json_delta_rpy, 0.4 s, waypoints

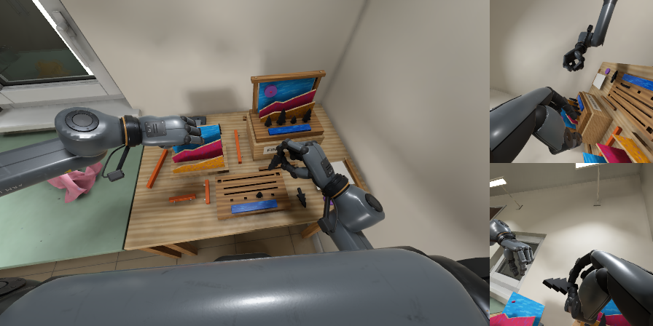R 381 -114 258, 59 68 -44, 52 10 85, 0, tips 17 36 107, 25 56 109, 6 45 63, -14 43 56. L 445 113 259, 51 -30 -81, 6 95 -31, 13, tips 16 -26 124, 25 -66 125, 6 -44 74, -13 -41 66. Base. Head -4 57. Camera 119 -5 638, 54 -4 -84, -8 -100 0

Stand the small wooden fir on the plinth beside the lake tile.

{"right": {"position": {"x": 23.6, "y": 83.1, "z": -6.1}, "rotation": {"roll": 5.3, "pitch": 7.9, "yaw": -7.2}, "thumb": {"thumb_x": 1.7, "thumb_y": 6.9, "thumb_z": -2.9}, "index": {"index_x": -1.0, "index_y": -8.4, "index_z": -5.1}, "middle": {"middle_x": 0.0, "middle_y": 0.0, "middle_z": -0.1}, "ring": {"ring_x": 0.2, "ring_y": -0.4, "ring_z": 0.4}}, "left": {"position": {"x": -24.1, "y": -17.0, "z": 8.2}, "rotation": {"roll": -15.2, "pitch": -5.0, "yaw": -5.1}, "thumb": {"thumb_x": 0.1, "thumb_y": 0.2, "thumb_z": 0.0}, "index": {"index_x": -0.2, "index_y": -0.2, "index_z": 0.0}, "middle": {"middle_x": 0.0, "middle_y": -0.3, "middle_z": -0.2}, "ring": {"ring_x": -0.2, "ring_y": 0.0, "ring_z": 0.1}}}
